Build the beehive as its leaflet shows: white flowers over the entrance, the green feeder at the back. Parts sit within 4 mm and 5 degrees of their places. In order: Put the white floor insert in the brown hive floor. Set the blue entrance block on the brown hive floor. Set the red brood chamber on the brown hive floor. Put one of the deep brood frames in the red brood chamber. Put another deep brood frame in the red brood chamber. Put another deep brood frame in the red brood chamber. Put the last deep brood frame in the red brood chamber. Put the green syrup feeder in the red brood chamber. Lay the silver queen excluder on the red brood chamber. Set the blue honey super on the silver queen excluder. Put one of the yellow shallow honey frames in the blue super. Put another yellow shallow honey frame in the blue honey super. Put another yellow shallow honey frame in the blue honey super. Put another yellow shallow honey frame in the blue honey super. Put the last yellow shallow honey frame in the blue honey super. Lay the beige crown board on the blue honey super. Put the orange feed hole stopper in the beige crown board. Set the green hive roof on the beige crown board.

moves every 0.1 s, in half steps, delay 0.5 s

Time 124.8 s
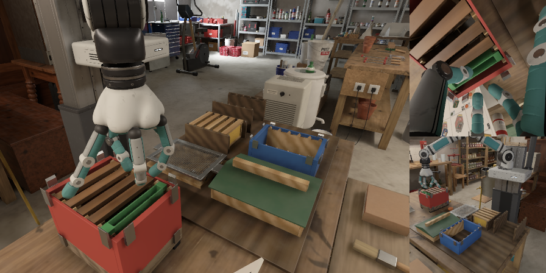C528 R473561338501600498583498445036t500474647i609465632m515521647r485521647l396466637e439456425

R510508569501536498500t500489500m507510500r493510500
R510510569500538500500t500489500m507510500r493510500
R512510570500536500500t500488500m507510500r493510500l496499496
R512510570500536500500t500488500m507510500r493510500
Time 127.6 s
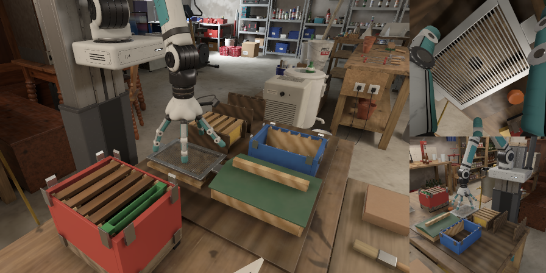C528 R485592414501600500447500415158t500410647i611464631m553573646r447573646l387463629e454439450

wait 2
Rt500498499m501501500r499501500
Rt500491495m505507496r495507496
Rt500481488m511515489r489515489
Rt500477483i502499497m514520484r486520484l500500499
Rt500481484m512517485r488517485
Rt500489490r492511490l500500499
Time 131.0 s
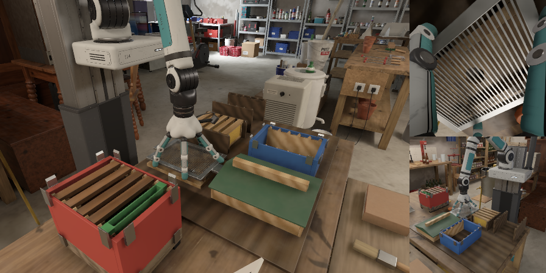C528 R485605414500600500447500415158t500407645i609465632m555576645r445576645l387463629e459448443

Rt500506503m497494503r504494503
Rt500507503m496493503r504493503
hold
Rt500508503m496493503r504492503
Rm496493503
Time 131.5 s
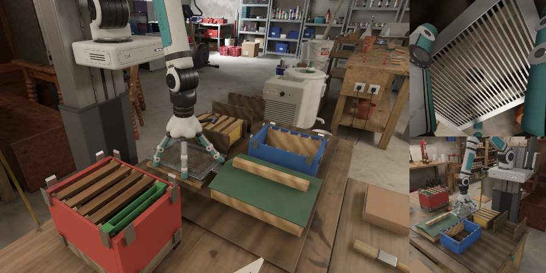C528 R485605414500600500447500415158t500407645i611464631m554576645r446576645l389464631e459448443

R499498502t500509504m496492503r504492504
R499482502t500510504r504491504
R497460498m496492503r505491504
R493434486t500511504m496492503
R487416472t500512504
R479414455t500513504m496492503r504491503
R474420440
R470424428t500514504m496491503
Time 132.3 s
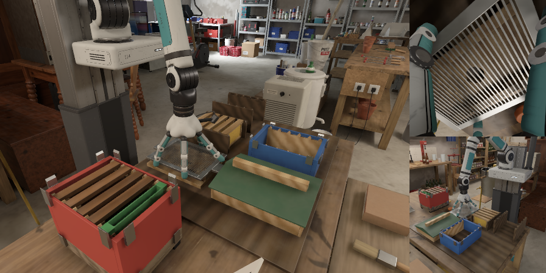C528 R485604414500600500447500415158t500407646i611464631m553574646r446574646l389464631e459447444

R468428424t500514505r504490504
R466432423t500515505
R467436422
R464450415499500502500t500516505m496490504r505489504
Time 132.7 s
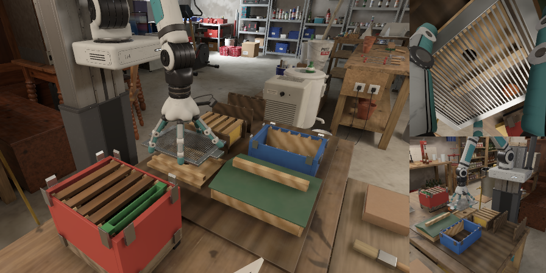C528 R483588408501600500447500415158t500407645i611463630m553574646r447574646l389464631e450437449

R461468409
R459484405t500517505
R459494402
R456500402t500518505m496489504r505488504
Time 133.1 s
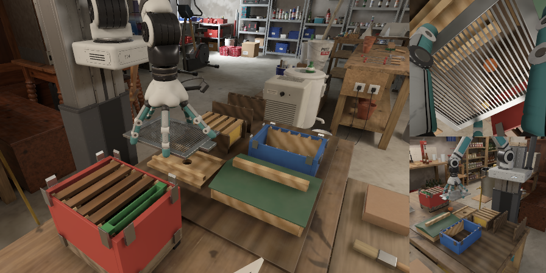C528 R475571390501600500447501415158t500407646i611463630m553574646r447574646l389464631e440432449

R457500404
R461498409t500518505m496488504
R465498418r505487504
R474498438t500519505
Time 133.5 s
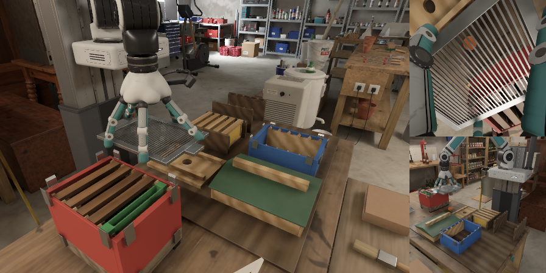C528 R469565372500600500447500415158t500408646i611463630m553574646r447574646l389464631e437436442

R481498459t500519506m496487504r505486504
R490496482
Rt500520506
Rm496487505r504485505
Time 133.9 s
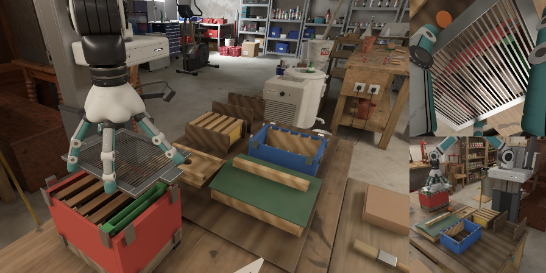C528 R460565350500600501447501415158t500408646i611463630m553574646r447575646l389464631e434446431

Rt500521506
Rm495486505
R500502504t500522506
R500512504r504484505
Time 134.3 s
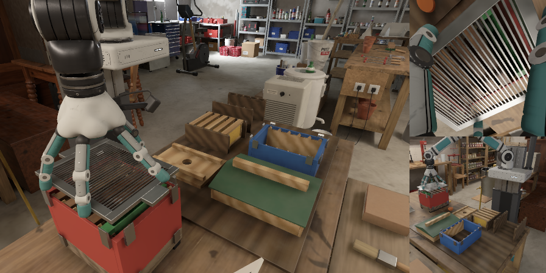C528 R456565339500600500447500415158t500408646i612463630m553574646r447574646l389464631e432453425

R500520504501498498500t500523506m495485504
R500520504
R499516502500500500500r505484505
R498512503t500524506
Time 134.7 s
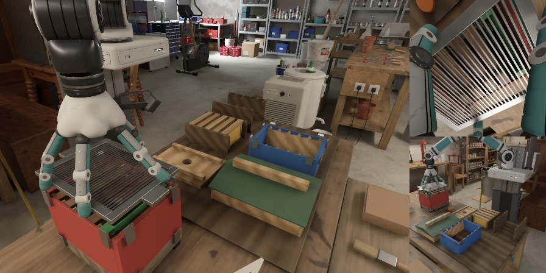C528 R456566339500600500447500415158t500408646i612463630m553574646r447574646l389464631e432453425

R500512504m496485504r505483505
R501512503t500525506m496484504
R499510502
R499510502m496484505
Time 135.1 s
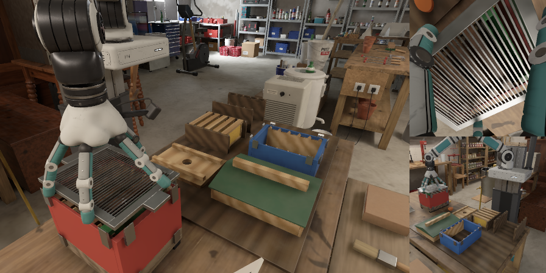C528 R456570340501600501447501415158t500408646i612463630m553574646r447574646l389464631e432454424

R498508503t500526506r505482505
hold
Rm495483505
Rt500526506
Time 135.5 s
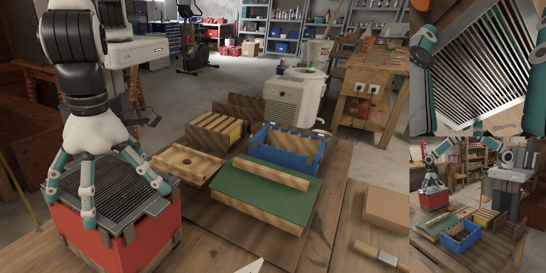C528 R456573340500600501447501415158t500408646i612463630m553574646r447574646l389464631e433456423

Rt500527506m495482505r506481505
hold
hold
R500498504r506480505
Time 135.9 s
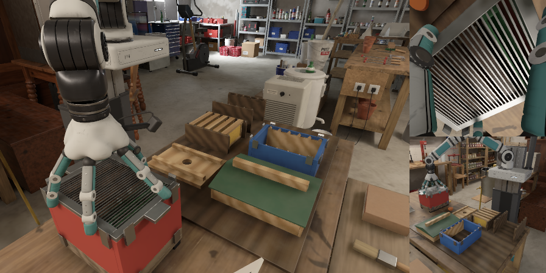C528 R456575340500600500447501415158t500409646i612463630m553574646r447574646l389464631e433457422

Rt500528507m495481506
Rt500528506
R500498504r505479506
Rt500529506m495480506
Rt500501500m500498500r500499501
Rt500499499m501500499r499500500
Rt500492495m505506496r495506496
Rt500482489i501500498m511514490r489513490
Rt500477484m514518485r486518485l499500498
Rt500481485i501500498m512516486r488516486
hold
Rt500498496
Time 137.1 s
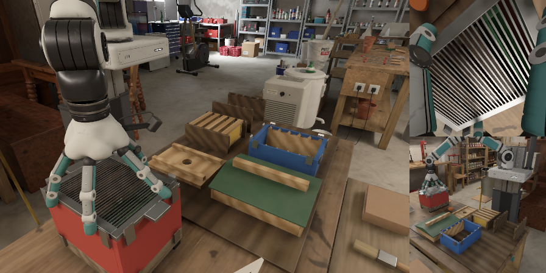C528 R456575340500600500447500415158t500407645i612463630m554576645r446576645l389464631e433457423

hold
hold
R502486504
R504470505
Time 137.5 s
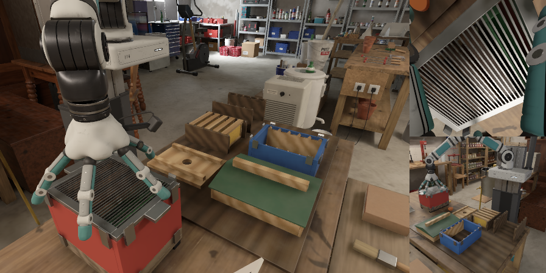C528 R456575340500600500447501415158t500384629i609464633m568593631r433593632l391465632e433457423

R521462519
R547464538
R568476553
R580492561
R585500564
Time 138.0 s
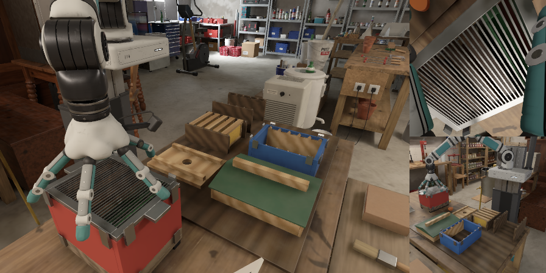C528 R456575340500600501447501415158t500384628i609465633m569596629r431596629l391465633e433457423

R585502564
R582504565
R582506565
R583508563
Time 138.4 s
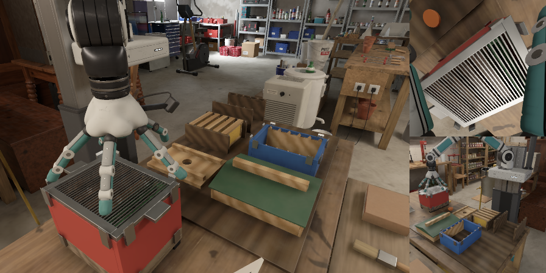C528 R465568347500600500447500415158t500384628i609465633m570596629r431596629l391465633e437450428

R583514563
R583518563
R581518562
R581518562
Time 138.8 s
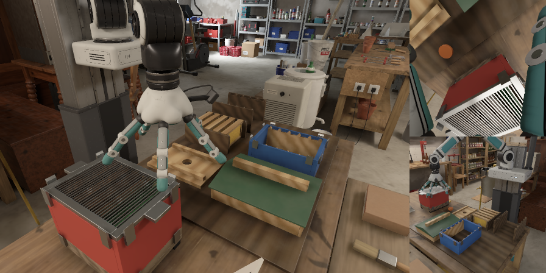C528 R484569361500600500447500415158t500384628i609465633m570596629r431596629l391465633e445447435

R581518562
R581518562
R581518562
R581518562
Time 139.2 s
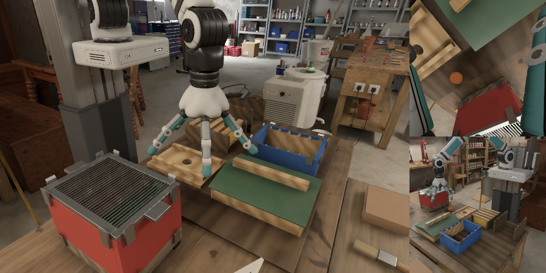C528 R502572375500600500447500415158t500384628i609465633m570596629r431596629l391465633e454447440

R581518562
R581518562
R582518560
R581518559
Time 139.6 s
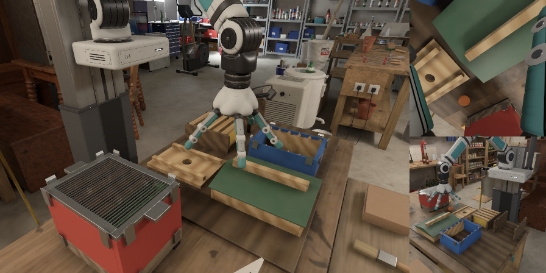C528 R521577389500600500447500415158t500384628i609465633m570596629r431596629l391465633e464451445

R580518561500500500500
R578518560
R574516555
R560512543
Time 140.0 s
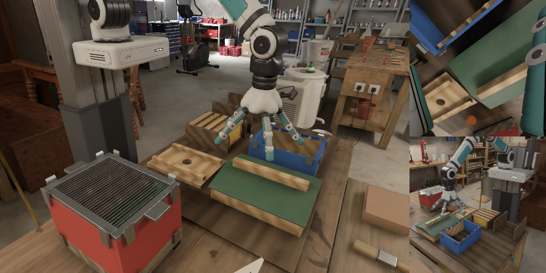C528 R541582404500600500447500415158t500384628i609465633m570596629r431596629l391465633e476458452

R540508530
R520504517
R506500506
hold
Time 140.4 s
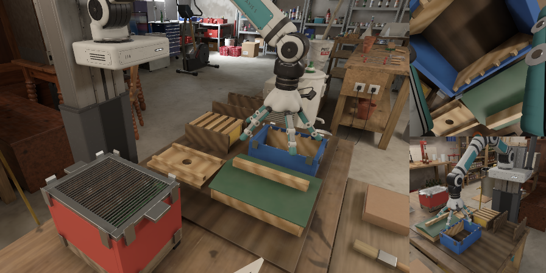C528 R557585416499600500447500415158t500384628i609465633m570596629r431596629l391465633e484465457

hold
hold
hold
R495498497
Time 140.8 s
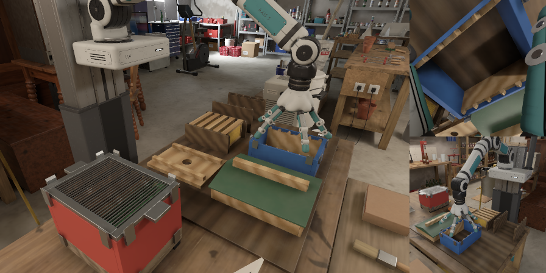C528 R567588424499600500447500415158t500384628i609465633m570596629r431596629l391465633e488472461

R496498495
hold
hold
R496510500
R495524497
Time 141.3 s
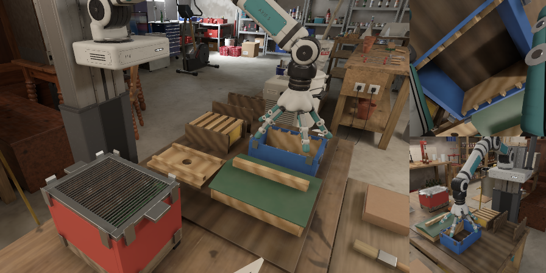C528 R567588424499600500447500415158t500384628i609465633m570596629r431596629l391465633e488472461

R495530497
R497526498499502497500
R496522500
R496518500
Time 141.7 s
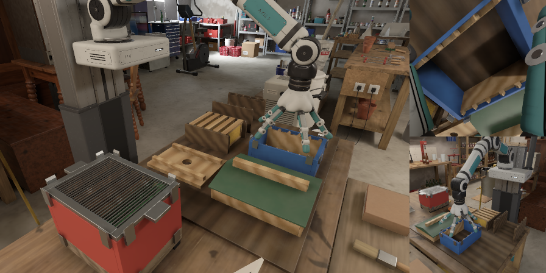C528 R567589423500600500447500415158t500384628i609465633m570596629r431596629l391465633e489473460

R498510499i504499495l496498495
Ri504499495l496498495
Ri504499494l497498494
Ri503498494l497498494
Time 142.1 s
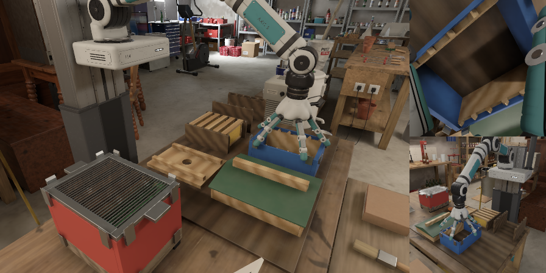C528 R567595423500600500446500416158t500384628i609465633m570596629r431596629l391465633e489475460

Rt500499500i502499498l499499498
Rt500502503m498497503r502497503
Rt500511510m493490510r507490510
Rt500521516m487482515r513482515l499500499
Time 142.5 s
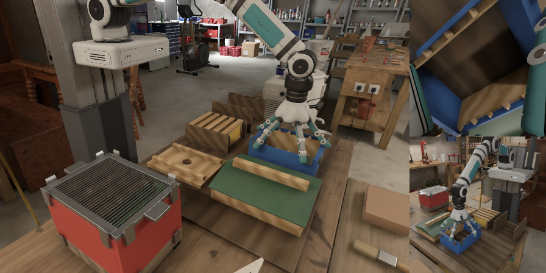C528 R567596423501600500446501416158t500384628i611464631m570596629r431596629l388464630e490477459

Rt500524516i502499498m485480515r514480515
Rt500517510m489485510r511485510
Ri501499499l498499498
Ri499500500m497496502
Rt500506503i499500501m497495503r503495503
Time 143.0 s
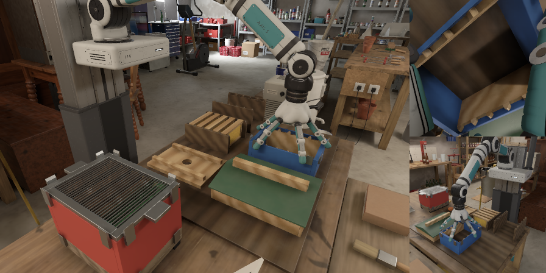C528 R567597423500600500446500416158t500387631i612464630m568593631r433593632l388464630e490477459

Rt500510504m495492504r505492504l500499499
Rt500521507i496501504m490485506r511484506l503500502
Rt500533508i494502505m484477507r517476508l505502505
Rt500537508i493502506m483474508r518473508l507502506
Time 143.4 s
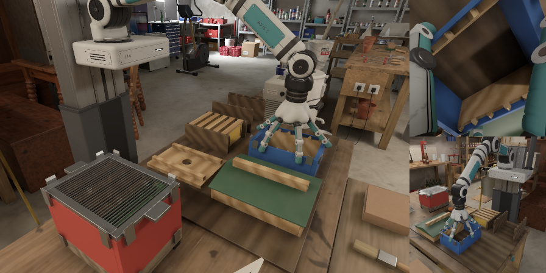C528 R567597423500600500446501416158t500406644i614463628m555576645r445577645l388464630e490477459

Rt500537508i493502506m485475507r514474507l509503507
R497492498i494502505m487474507l508502506
R493478496m488474506r512473506l506502505
R487458491
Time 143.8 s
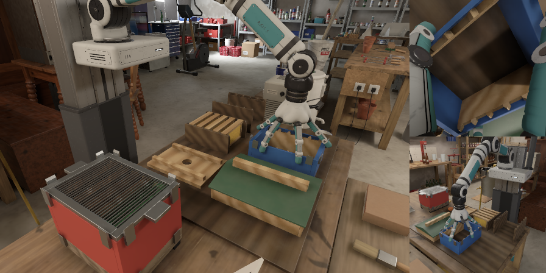C528 R567596423500600500446501416158t500406645i613463629m554575646r446576645l388464630e490477459

R476438485i494502505m489474506r510473506l506501505
R459426471t500536507m491474506
R445422460
R432432451m492473506r509473506
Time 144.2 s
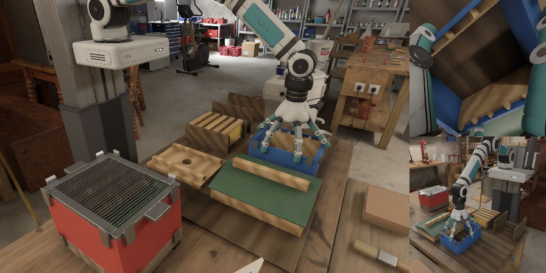C528 R567596423500600500446501416158t500407645i611464631m550574646r450575646l390465632e490477459

R423444446
R420452444m493473506r508472506
R418456442
R416460441m494472506r506472506
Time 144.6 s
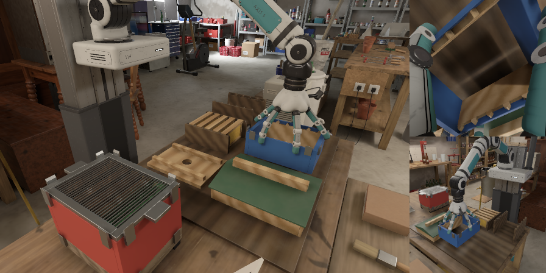C528 R562585419501600500446500416158t500407645i610464632m550573647r450574646l389464631e485466459

R416464439
R415466440
R416466441m495472506r505472506
R416466441
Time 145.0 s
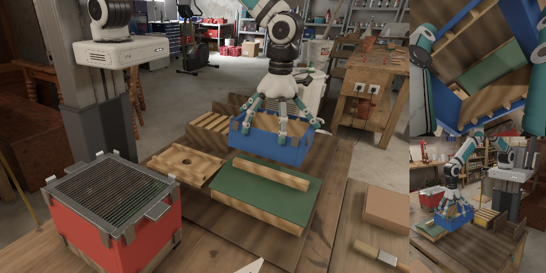C528 R546572408501600500446500416158t500407645i610464632m550573647r450574646l389464631e474453455

R415466440t500537508m496472506
R415466440
R416466441m497472506r504471506
R416466441
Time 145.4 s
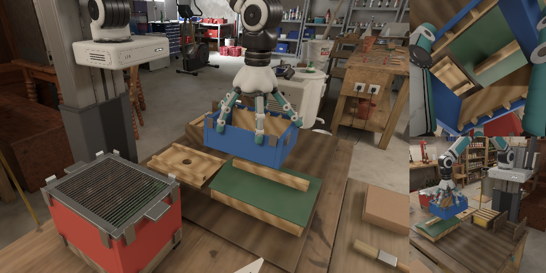C528 R528565394501600500446501416158t500407645i610464632m550573647r449573646l389464631e464446451

R416468441m497472505r503472505
R415474440
R413482439m498472505r502472505
R413490439
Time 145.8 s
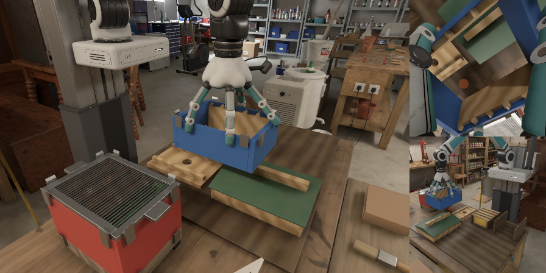C528 R510558380501600500446501416158t500406645i610464632m551573647r449574646l389464631e454441447

R413496439
R413498439t500538508m500472505r501472506l506502505
R415498440
R417498444t500539508m501472505r500472505
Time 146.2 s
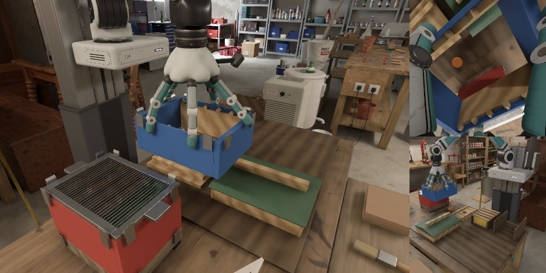C528 R492552367501600500446501416158t500406645i610464632m551573647r449573646l389464631e445439443

R424496448
R444496461
R463496476r499472505
R482496491m501472504
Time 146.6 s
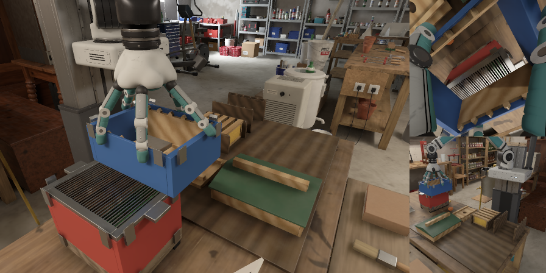C528 R471551351501600500446501416158t500406645i610464632m551573647r448573646l390464631e436443434

hold
Rm502472504r498472504
hold
hold
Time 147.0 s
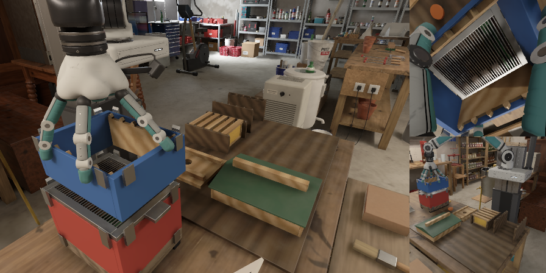C528 R457551341501600501447501416158t500406645i610464632m552573647r448573646l390464632e432446430

Rm504473504r497472504
R500496504
R501496506
R501496506
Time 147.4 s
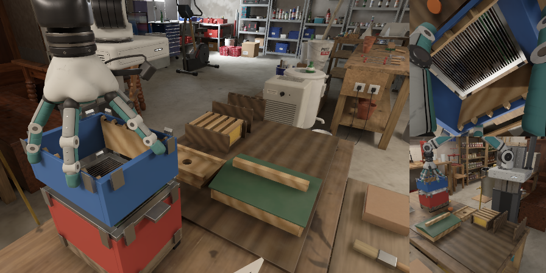C528 R455552339501600500446500416158t500406645i610464632m551573647r448573646l390464632e431447429

Rt500540508m505473504r495472504
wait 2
R500506504501498498500
R500516504
R499518502
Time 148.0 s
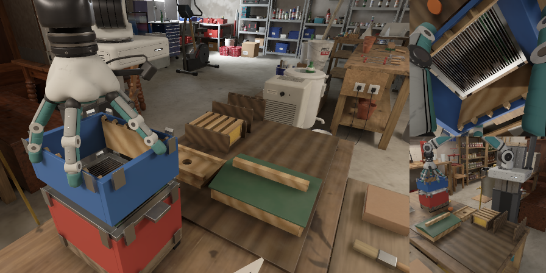C528 R456552339500600500446500416158t500406645i610464632m552573647r448573646l390464631e431447429

R499514502
R498512503
R500510504
R500504504
hold
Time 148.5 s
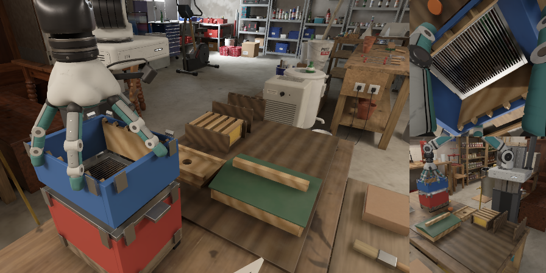C528 R456554340501600501447501415158t500406645i610464632m552573647r448573646l390464631e431448429

hold
R499498502t500528507m502478504r498477504
Rt500520505i497501503m504490502r496490502l503501503
Rt500497497i499500500m511509493r489508494l501500500
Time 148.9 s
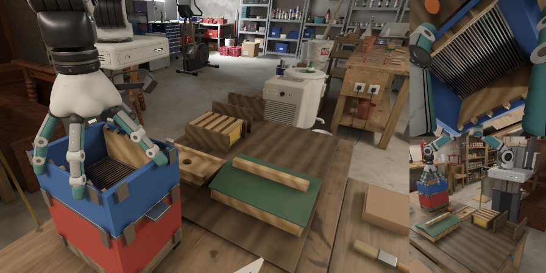C528 R456558340501600501447501415158t500406645i610464632m552573647r448573646l390464631e431449427

Rt500484489i503499497m514515489r484519485l498499497
Rt500478484i502499497m515520483r486519485l497499496
Rt500481486r491516487l498500498
Rm505510491l499500499
Rt500497496
hold
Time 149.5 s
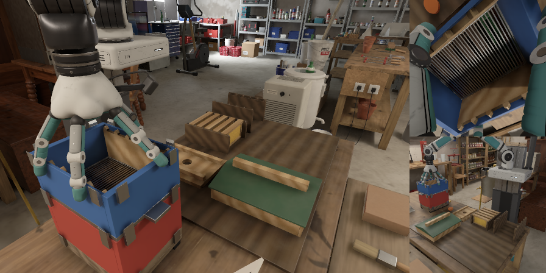C528 R456558339501600500447501415158t500405643i611464631m557577644r443577644l389464631e431449427

R498494503t500499499
R498480503m501501499e501484498
R501462503e501466498
R501450503500500500500e501458498
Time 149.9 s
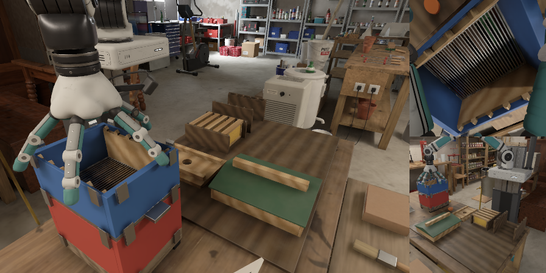C528 R456558339501600501447501415158t500384629i612463629m568593630r431595630l387463628e431449427

R500450504e500458500
R498454503e500460500
R498464503e501464498
R499480502e500476496
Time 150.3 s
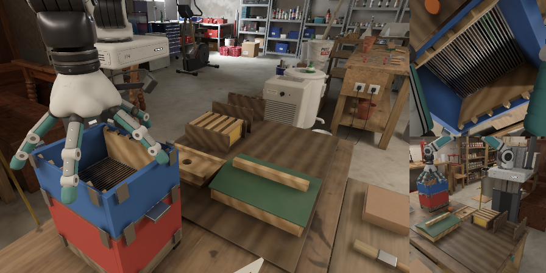C528 R456556340501600501447501415158t500383627i612463629m569595629r431596629l387464628e431448427

hold
hold
hold
hold
